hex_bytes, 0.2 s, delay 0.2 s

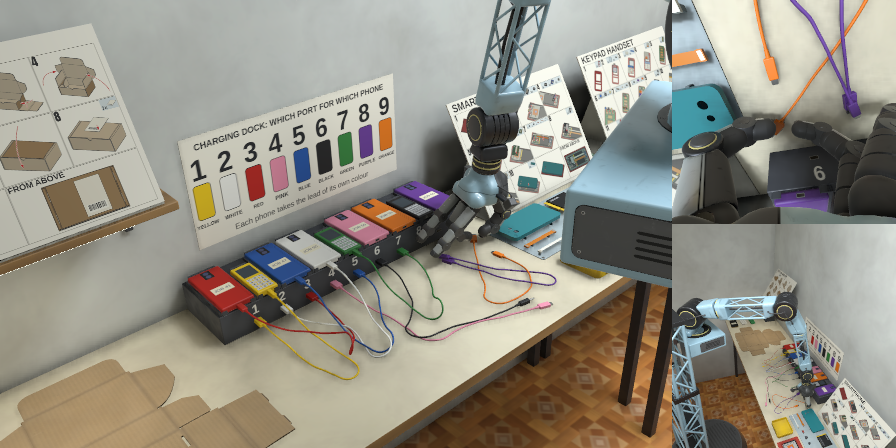R 253 799 1345, -10 99 8, -91 -6 -42, 19, tips 0 -22 158, 30 123 158, 0 20 160, -30 125 157. Base. Camera 822, -4 48 88, 100 8 0

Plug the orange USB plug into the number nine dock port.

80980383E800800800E0F800800800800800800800800800800800800800800800
